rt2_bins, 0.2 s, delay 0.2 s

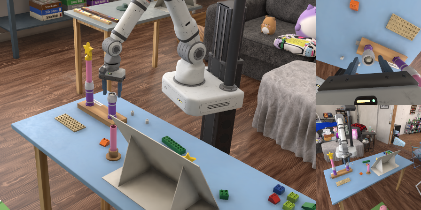R 494 53 153, 0 0 -100, 74 -68 0, 60. Camera 1112 1711 1035, -40 -79 -47, -90 44 5

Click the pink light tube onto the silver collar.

0 135 154 143 133 118 129 133
